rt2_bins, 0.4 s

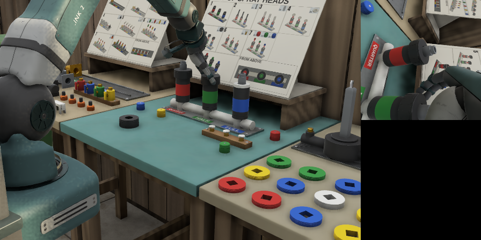R 744 54 131, 33 -40 -86, 76 64 0, 64, tips 15 7 124, 24 86 126, 7 86 125. Base. Camera -337 -580 413, 78 53 -32, 57 -82 1

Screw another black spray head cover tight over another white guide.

0 128 128 128 128 128 128 124 128 132 128 128 123 128 128 123 128 128 128 128
